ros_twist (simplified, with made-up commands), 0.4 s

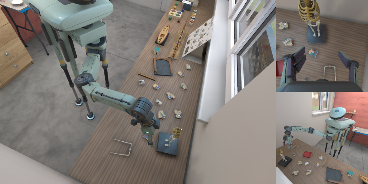R 889 -162 949, 33 19 -93, 52 -86 1, 98. Base. Camera 955 -462 1682, -34 48 -81, 73 68 10

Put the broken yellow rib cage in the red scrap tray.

twist: {linear: {x: 0.075, y: 0.120, z: 0.171}, angular: {x: 0.34, y: -0.53, z: 0.00}}
gripper: {position: 0.076}
cmd_vel: {linear: {x: 0.000, y: 0.000}, angular: {z: 0.000}}
